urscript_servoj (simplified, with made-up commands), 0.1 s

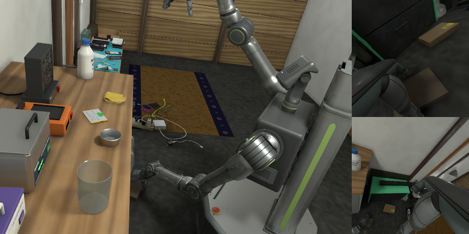R joints 132 14 22 15 -114 20, 672 -23 1095, 0 0 -100, 100 0 0, 114, tips 18 -13 147, 25 124 148, 5 125 149, -15 125 145, -33 123 122. L joints 28 -9 50 -21 -41 35, 707 83 45, 2 -12 -99, -98 -19 0, 114, tips 17 13 147, 25 -123 149, 5 -124 149, -15 -126 144, -34 -123 122. Torso joints 212. Camera -11 1275 1365, 36 -79 -50, -85 -49 17
right: servoj([2.3048, 0.2424, 0.3823, 0.2629, -1.9902, 0.3530])
right: rq_move(0)
right: set_thumb([0.018, -0.013, 0.147])
right: set_index([0.025, 0.124, 0.148])
right: set_middle([0.005, 0.125, 0.149])
right: set_ring([-0.015, 0.125, 0.145])
right: set_little([-0.033, 0.123, 0.122])
left: servoj([0.4827, -0.1608, 0.8744, -0.3679, -0.7146, 0.6094])
left: rq_move(0)
left: set_thumb([0.017, 0.013, 0.147])
left: set_index([0.025, -0.123, 0.149])
left: set_middle([0.005, -0.124, 0.149])
left: set_ring([-0.015, -0.126, 0.144])
left: set_little([-0.034, -0.123, 0.122])
set_torso([0.212])

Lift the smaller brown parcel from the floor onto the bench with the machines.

left: servoj([0.5151, -0.1500, 0.7512, -0.3927, -0.6290, 0.6684])
left: set_thumb([0.017, 0.012, 0.147])
left: set_index([0.025, -0.125, 0.149])
left: set_middle([0.005, -0.125, 0.149])
left: set_ring([-0.015, -0.125, 0.145])
